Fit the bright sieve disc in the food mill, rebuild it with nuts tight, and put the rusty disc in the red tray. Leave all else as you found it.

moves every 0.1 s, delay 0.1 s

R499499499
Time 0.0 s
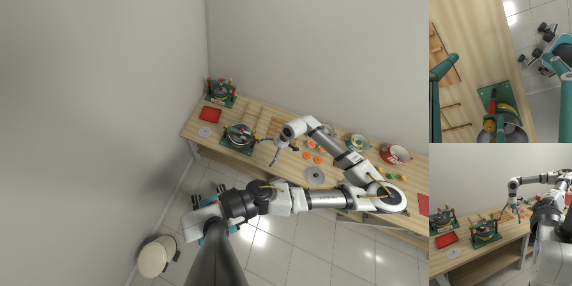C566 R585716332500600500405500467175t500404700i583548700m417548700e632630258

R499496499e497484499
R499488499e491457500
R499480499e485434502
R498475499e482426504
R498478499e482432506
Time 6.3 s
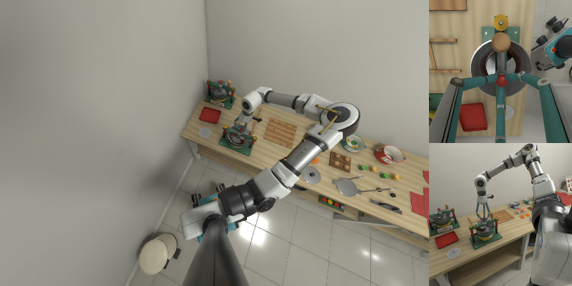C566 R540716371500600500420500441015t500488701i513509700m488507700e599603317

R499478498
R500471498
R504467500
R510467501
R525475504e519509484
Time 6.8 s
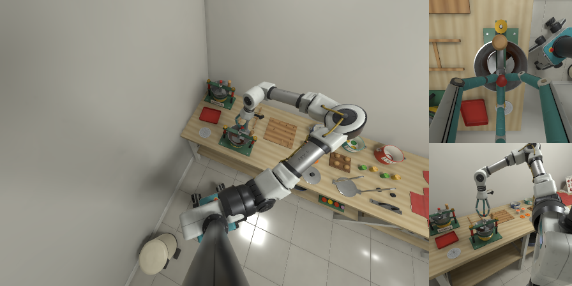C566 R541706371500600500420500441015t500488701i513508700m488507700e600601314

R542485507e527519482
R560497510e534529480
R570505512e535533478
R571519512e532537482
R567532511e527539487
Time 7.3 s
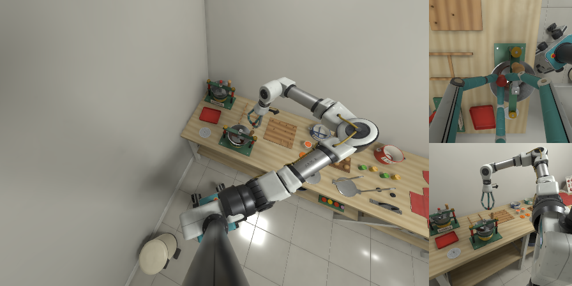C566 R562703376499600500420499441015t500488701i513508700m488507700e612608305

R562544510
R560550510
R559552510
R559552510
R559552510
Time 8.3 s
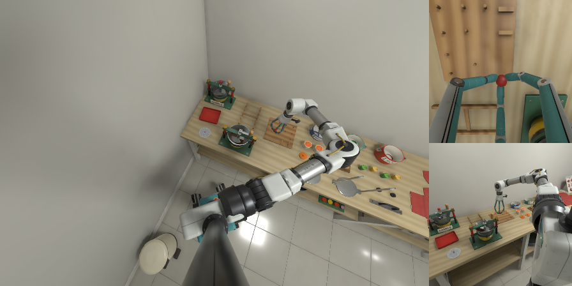C566 R613744386499600500420499440015t500488701i513508700m488507700e624641301

R533532503e492502517
R528530503e487490524
R520531503
R513534501501500499500
R505529499
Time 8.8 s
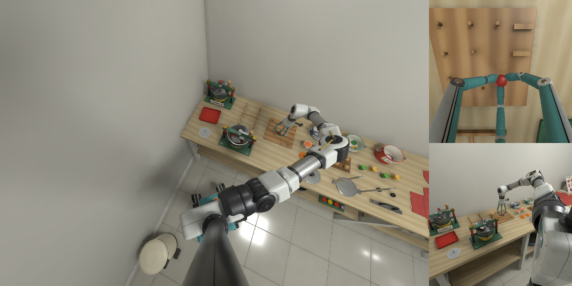C566 R626761388500600499420500441015t500488701i513508700m488507700e620644310

R501521498
R499510498
hold
R499499497
hold
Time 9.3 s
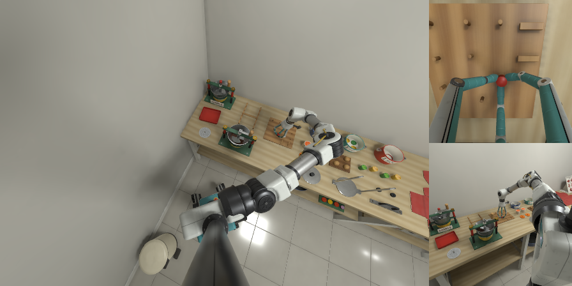C566 R627767389500600500420500441015t500489701i513508700m488507700e619645313

hold
Rt500512496i485490494m515491494
Rt500501500i499499500m501499500
Rt500499500i501500500m499500500
Rt500498500i501500500m499500500
Rt500497500i501500499m499500499
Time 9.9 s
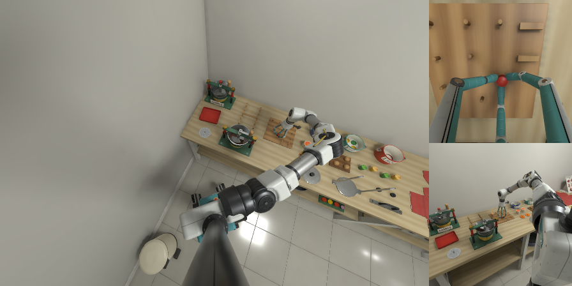C566 R627767389500600500420501441018t500488701i515510701m487509700e619645313

Rt500496500i501500499m498501499
Rt500488499i506503499m493503499
Rt500482499i510505500m489506500
Rt500477498i513507500m486507500
Rt500481498i511506500
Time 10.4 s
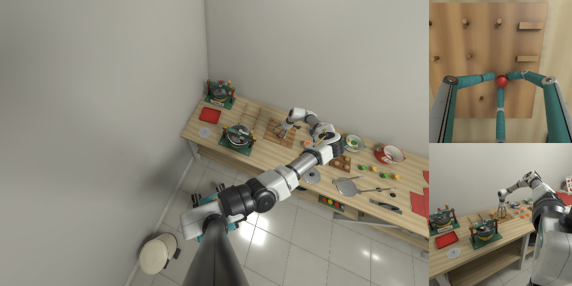C566 R627767389500600500420500441035t500477700i521513700m480512699e619645312

Rt500496500i509505500m496502500
Rt500505501i506503500
hold
Rm501500500
Rt500501500i499499500
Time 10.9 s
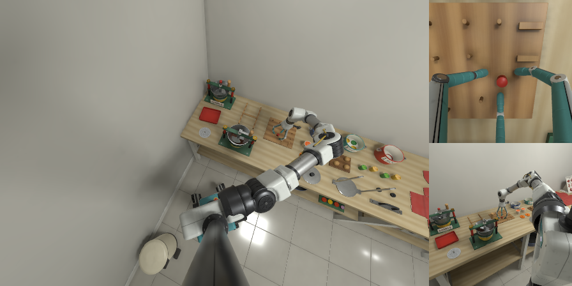C566 R627767389500600500420500441058t500466699i533519699m471516699e619645312

Ri498499500
Ri497498500
Ri498499500
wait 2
R499493497
R499484497
R497471497i498499500e508502487
R491456496e514510477
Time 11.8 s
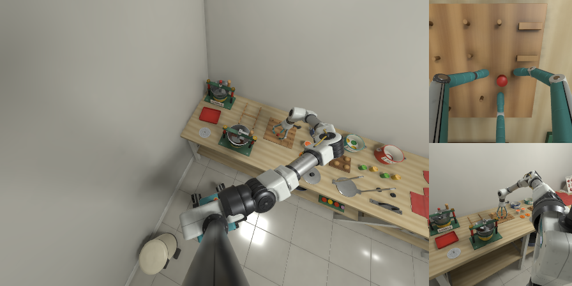C566 R627765388500600500420500441055t500467699i531518700m472516699e620645310

R481447493i497498500e517525468
R467444490
R455445487
R447445486
R443446484
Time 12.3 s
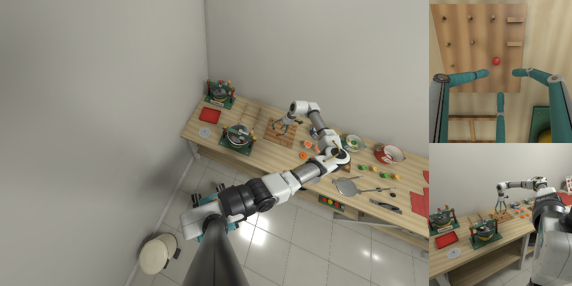C566 R617746388500600501419500441053t500467699i528516700m472516699e626657298

R441445484
R440446485
R440446486
R440447486
R440447486e492455516
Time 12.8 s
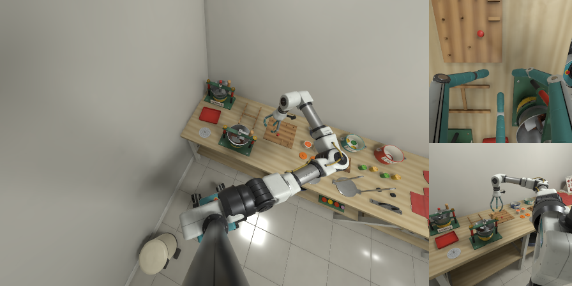C566 R593723382501600501420501441053t500467699i528516700m472516699e626656298

R439448486
R436453486
R432460485
R428470484
R430481484e475459522
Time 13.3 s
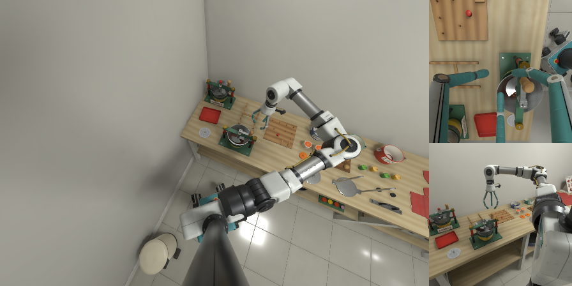C566 R567703376501600500420501441053t500467699i528516700m472516699e621634306

R438493486e476470521
R452505489e482485518
R470521493
R485533495
R495539498
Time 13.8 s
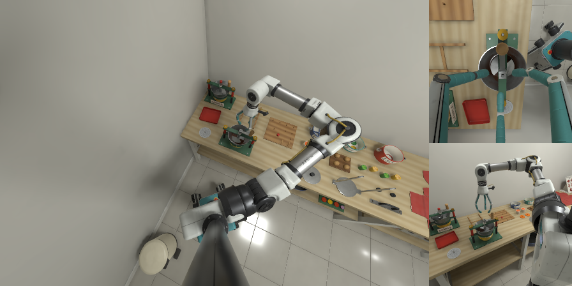C566 R543701371501600500420501441053t500467699i528516700m472516699e611619315

R499534498
R500521499
hold
hold
hold
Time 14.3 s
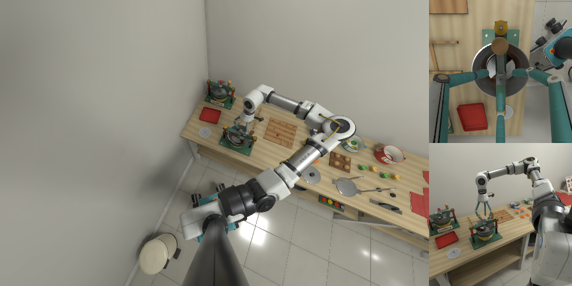C566 R542713371500600500420500441053t500467699i528516700m472516699e610622317

R499509498500499500500
R500518498500498500500
R500523498
R500519499
hold
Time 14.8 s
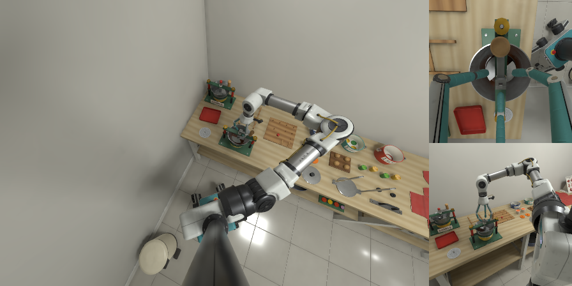C566 R542720370500600500421500439053t500467699i528516700m472516699e610623318

R499504498
hold
hold
hold
Rt500513500i489494500m511494500
Rt500519500i483490500
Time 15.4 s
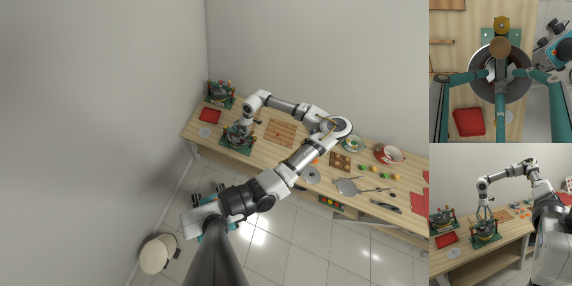C566 R542722370500600500421500439052t500468699i528516700m472516699e610624319

Rt500517500m509495500
Rt500508500m506496500
Rt500503500i496498500m508494499
Rt500505499i494497499m511492498
Rt500506498i492496497m514490496
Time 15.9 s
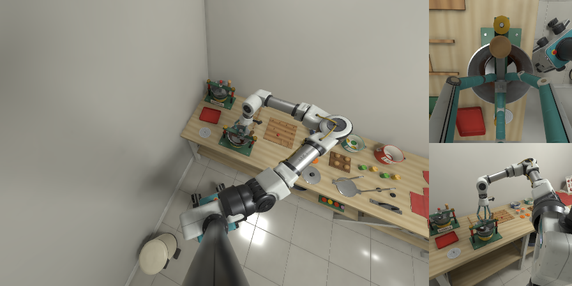C566 R542721370500600500421500439024t500485700i514508701m480512701e610624319

Rt500508498i490495497m516489495
Rt500510497i488495495m518489493
Rt500511496i487494494m519488491
Rt500512496i486494494
hold
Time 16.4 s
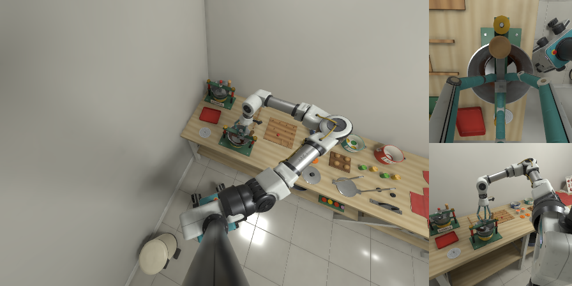C566 R542722370500600500421500439022t500486700i513507700m481511700e610624319

hold
R499492499
R499485499
R499480499
R499478498
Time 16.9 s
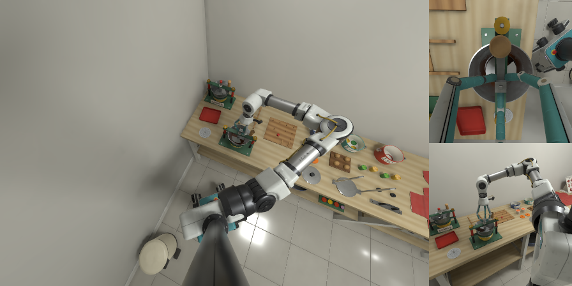C566 R542718370500600500421500439021t500486700i513507699m481511699e610623318

R500473498e504500494
R503469499e506501492
R512474499
R525483499
R543499498
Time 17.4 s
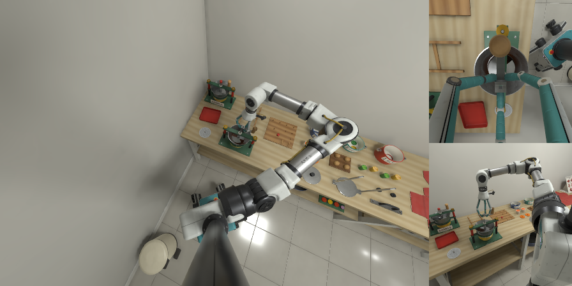C566 R544708370500600500421500439021t500486700i513507699m481511699e612622315

R558512498
R567522498
R571526499500501499500
R571529499e520590467
R569533499e511588468
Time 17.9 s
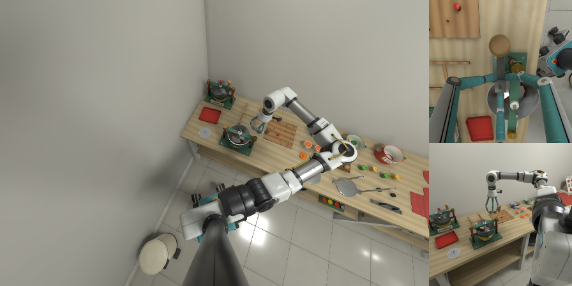C566 R570715371499600500420500440021t500486700i513507699m481511699e624644302

R567538498t500501500i497499500m504498501e504576469
R565542498t500502500i496498500m505496501e501560469
R564544498t500503499i494497500m508495500e499546472
R564545498t500506498i492496498m511493498e499533474
R564545498t500508498i490496497m513492496
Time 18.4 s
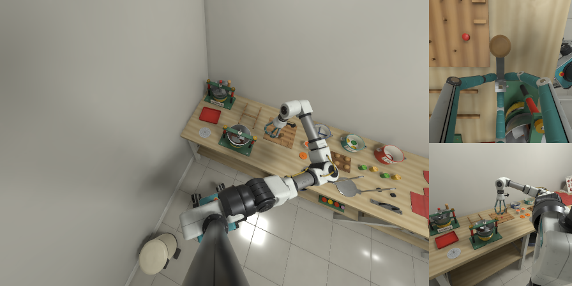C566 R598732371499600500420499440023t500485700i514507701m480511701e627676289

R564545498500501498500t500509497i488496495m515491494
R563544498
R560541499
R550534499t500503499i497499498m504498497
R538526498t500504499i495499498m505496497
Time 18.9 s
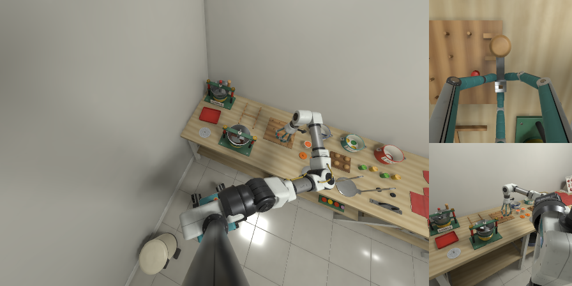C566 R625752371500600499420499441022t500486700i513507700m481511701e626684282

R522514498t500505499i493498497m507495496
Rt500506498i491497496m510493496
Rt500508498i489496496m513491496
Rt500509497i488495496m515490496
hold
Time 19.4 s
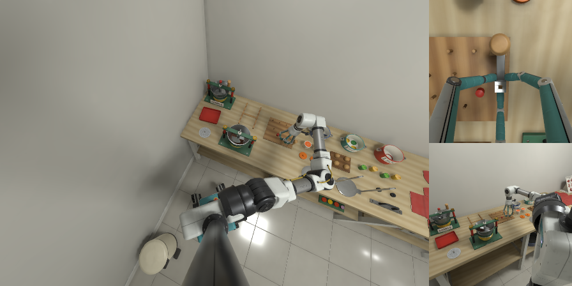C566 R633758371501600500420500440022t500486700i513508699m480511699e626685281

hold
hold
hold
R498497499
hold
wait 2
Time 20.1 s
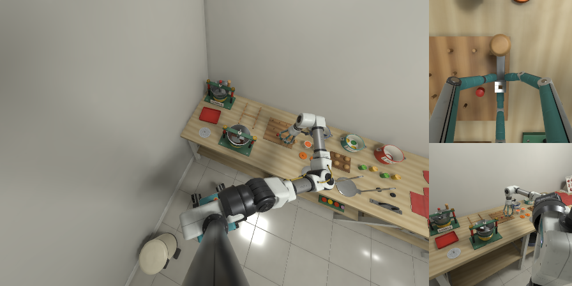C566 R632758371501600500420500441022t500486700i513508699m480511699e626685281

hold
R503506499
R505514500
R505519500
R503517500
R501513499501499500500
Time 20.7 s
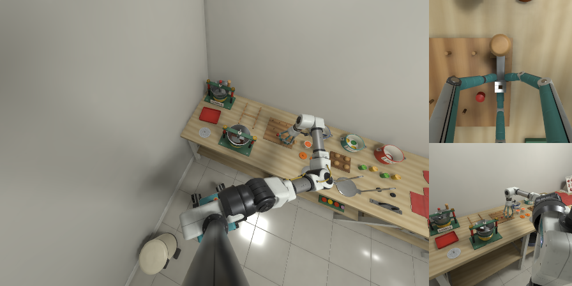C566 R634763372501600500420500441022t500486700i513508699m480511699e625685282

R500510498
R499506498
hold
Rt500501500i499498501m504498500
Ri498497500m507497499
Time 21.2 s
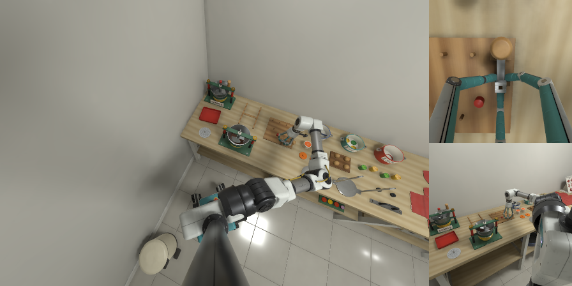C566 R634767372501600500420501440022t500486700i513508699m480511700e625687282

Rt500502500i496496500m510496498
Ri496496499m508496498
Rt500501500i498499500m502499500
Rt500500499i500501500m499500500
Rt500499500i501502500m498501500
Rt500498499i502502499m498501499
Rt500497500m497501500
R499496499t500493500i506504500m495502500
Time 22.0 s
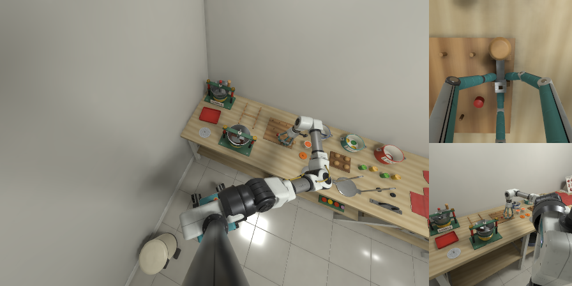C566 R634767372501600500420501440027t500484700i515509701m478513701e625687282

R499488499t500489500i510506500m492505500
R499477499t500487500i512507500m491506499
R499459498i508504499m495503499
R498446498500502500500m499500499
R494440497500508501500m503498500
